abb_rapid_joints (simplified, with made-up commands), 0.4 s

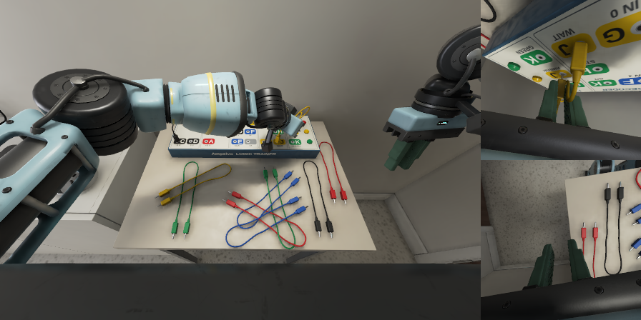R joints 128 64 -91 109 -73 108 -138, 414 -350 957, -30 -3 -95, -9 100 -1, 22. L joints 121 -1 -106 73 -116 38 -133, 619 -166 876, 49 -50 -71, 71 70 -1, 11. Torso joints 371. Base. Head 0 54. Camera 200 0 1263, 59 0 -81, 0 -100 0
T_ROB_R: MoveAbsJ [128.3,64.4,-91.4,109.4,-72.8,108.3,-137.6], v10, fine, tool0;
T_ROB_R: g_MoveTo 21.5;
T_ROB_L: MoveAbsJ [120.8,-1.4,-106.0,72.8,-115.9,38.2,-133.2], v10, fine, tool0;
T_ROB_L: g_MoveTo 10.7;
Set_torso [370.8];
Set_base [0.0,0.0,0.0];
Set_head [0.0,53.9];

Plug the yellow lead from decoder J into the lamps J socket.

T_ROB_R: MoveAbsJ [128.2,64.2,-91.5,108.7,-73.0,108.3,-138.1], v10, fine, tool0;
T_ROB_L: MoveAbsJ [118.5,-2.8,-107.0,69.7,-115.8,37.0,-134.5], v40, fine, tool0;
T_ROB_L: g_MoveTo 0.0;
Set_base [0.1,0.0,0.0];
